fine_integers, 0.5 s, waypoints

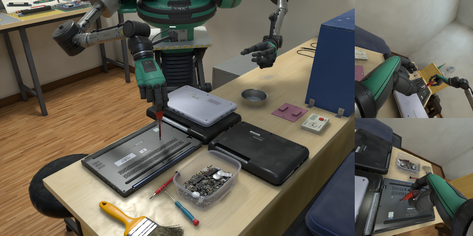R 555 -115 142, -2 2 -100, 97 26 -1, 16, tips 15 30 124, 24 61 125, 6 60 125, -10 43 56, -22 42 51. L 363 211 207, 37 -93 -2, -93 -36 -3, 42, tips 15 -18 124, 23 -75 126, 6 -75 125, -10 -40 66, -21 -39 60. Base. Camera 1373 -137 584, -85 8 -51, 11 99 -2
55542,-11456,14154,-18940,-24687,-124,1557,1456,3010,12395,2417,6134,12525,572,6000,12471,-1027,4296,5634,-2226,4180,5144,36268,21131,20684,14869,-10496,14891,4179,1451,-1808,12449,2322,-7485,12555,588,-7489,12541,-1017,-4043,6608,-2140,-3876,5964,0,0,0

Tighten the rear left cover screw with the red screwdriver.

55562,-11459,12788,-19093,-24891,263,57,1603,3666,12268,2345,5676,12405,593,5818,12382,-1027,4294,5697,-2196,4176,5182,36299,21142,20702,14873,-10494,14887,4202,1455,-1816,12451,2321,-7490,12553,586,-7495,12537,-1022,-4052,6563,-2108,-3878,5962,1,-3,-1
